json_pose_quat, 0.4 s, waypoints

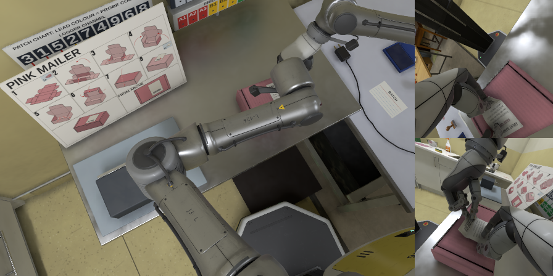R 565 -89 86, -27 0 -96, 0 100 0, 7, tips 16 34 134, 16 68 135, 7 47 80, -11 44 72. L 504 -48 93, 50 -33 -80, 86 6 51, 0, tips 17 -43 134, 19 -55 135, 7 -48 69, -12 -46 61. Base. Camera 260 298 975, 26 -10 -96, -37 -93 0
{"right": {"position": [0.565, -0.089, 0.086], "rotation": [0.137, -0.001, -0.991, -0.001], "gripper": 0.007, "thumb": [0.016, 0.034, 0.134], "index": [0.016, 0.068, 0.135], "middle": [0.007, 0.047, 0.080], "ring": [-0.011, 0.044, 0.072]}, "left": {"position": [0.504, -0.048, 0.093], "rotation": [0.306, 0.683, 0.659, 0.069], "gripper": 0.000, "thumb": [0.017, -0.043, 0.134], "index": [0.019, -0.055, 0.135], "middle": [0.007, -0.048, 0.069], "ring": [-0.012, -0.046, 0.061]}, "base": [0.000, 0.000, 0.000]}

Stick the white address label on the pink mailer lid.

{"right": {"position": [0.561, -0.089, 0.068], "rotation": [0.144, 0.000, -0.990, -0.005], "gripper": 0.023, "thumb": [0.014, 0.026, 0.136], "index": [0.014, 0.083, 0.137]}, "left": {"position": [0.507, -0.046, 0.093], "rotation": [0.305, 0.683, 0.660, 0.069], "thumb": [0.019, -0.046, 0.132], "index": [0.019, -0.051, 0.134], "middle": [0.007, -0.048, 0.068], "ring": [-0.011, -0.046, 0.061]}}
